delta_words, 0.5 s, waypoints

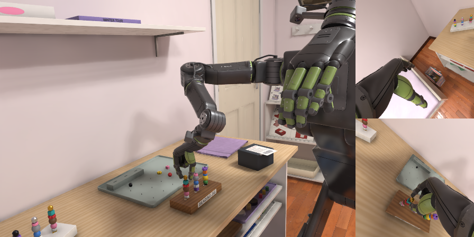R -2 396 872, -1 100 -1, -79 0 61, 9, tips 11 29 125, 20 62 126, 7 45 72, -10 41 64, -21 41 57. L 213 108 458, 0 100 0, 85 0 53, 96, tips 15 12 123, 21 -106 124, 4 -106 125, -13 -107 122, -28 -104 102. Base. Camera 511, -2 22 97, 100 7 0

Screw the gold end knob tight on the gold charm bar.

R right 0 close 9t500515498i502485497m500500500l500500500 L tipaway 0 B500500500
